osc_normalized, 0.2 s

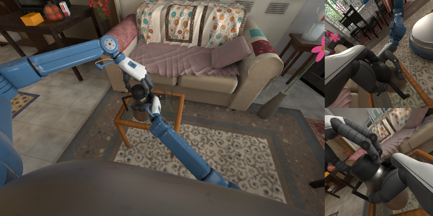R 670 289 146, 33 89 -31, 94 -35 -1, 111, tips 21 4 176, 30 131 178, 6 141 178, -18 143 173, -39 136 151. L 665 283 234, 1 0 -100, 5 100 0, 83, tips 20 -13 177, 29 -117 178, 5 -118 178, -18 -112 172, -39 -127 155. Camera 131 20 765, 63 14 -76, 22 -98 0

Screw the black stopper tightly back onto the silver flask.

[0.000, 0.000, 0.000, 0.000, 0.000, 0.000, -0.41, 0.007, -0.001, 0.000, -0.003, -0.007, 0.002, 0.000, 0.000, 0.000, 0.000, 0.000, 0.000, 0.000, 0.000, 0.000, -0.004, 0.012, -0.001, -0.002, -0.003, -0.531, 0.00, 0.000, 0.000, 0.000, 0.000, 0.000, 0.000, 0.000, 0.000, 0.000, 0.000, 0.000, 0.000, 0.000, 0.000, 0.000]
